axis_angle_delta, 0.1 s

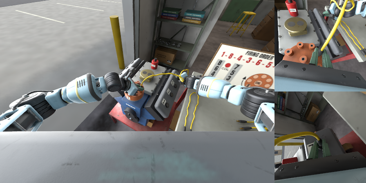R 701 -381 859, 82 -10 -57, -52 -55 -66, 14. L 492 -24 970, 38 -65 -66, -86 -51 0, 14. Base. Head 0 52. Camera 116 0 1415, 62 0 -79, 0 -100 0

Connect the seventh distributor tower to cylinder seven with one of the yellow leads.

right position: 0.0 0.1 0.0; rotation: 0.10 -0.95 -0.30 0.1; gripper: 2.9
left position: 0.0 0.1 0.0; rotation: -0.85 -0.53 0.04 0.2; gripper: 2.4
base: 0.0 0.0 0.0
